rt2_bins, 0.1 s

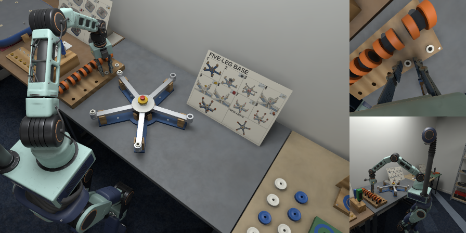R 585 192 54, 0 0 -100, 85 -52 0, 38. Base. Camera -228 -565 1091, 55 23 -80, 43 -90 4

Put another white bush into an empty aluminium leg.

0 128 128 128 129 128 128 185 128 128 128
